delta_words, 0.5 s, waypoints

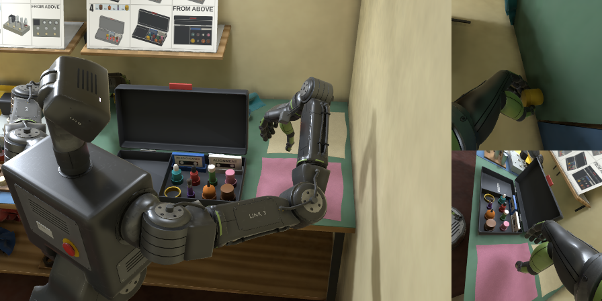R 105 936 1179, 0 100 1, -74 0 67, 59, tips 15 10 124, 21 84 125, 4 84 125, -12 85 122, -28 87 109. L -438 1098 1690, -11 74 66, -99 0 -16, 35, tips 15 -23 124, 21 -73 125, 4 -73 125, -13 -68 122, -28 -70 109. Base. Camera 1953, -2 63 77, 100 4 0

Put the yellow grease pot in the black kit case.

R right 0 open 1t500500500i500500500m500500500r500500500l500500500 L left 9 up 56 near 179 tipnear 1 cw 22 close 15t502485497i499512497m500505498r500500500l500500500 B500500500
